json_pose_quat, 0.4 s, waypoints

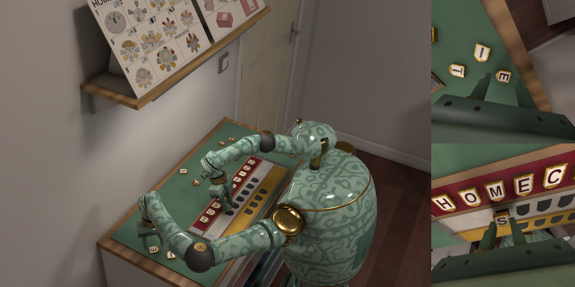R 407 114 55, -39 -4 -92, 10 -99 0, 29. L 516 442 49, 0 0 -100, 60 80 0, 51. Base. Camera -316 1269 1407, 45 -65 -61, -81 -59 3
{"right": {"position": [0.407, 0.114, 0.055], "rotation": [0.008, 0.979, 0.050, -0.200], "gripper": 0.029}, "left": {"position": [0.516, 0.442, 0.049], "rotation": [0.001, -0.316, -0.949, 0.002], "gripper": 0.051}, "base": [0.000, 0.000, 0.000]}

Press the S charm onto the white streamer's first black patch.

{"right": {"position": [0.407, 0.113, 0.055], "rotation": [0.008, 0.979, 0.050, -0.199], "gripper": 0.000}, "left": {"position": [0.516, 0.442, 0.047], "rotation": [0.001, -0.316, -0.949, -0.001]}}
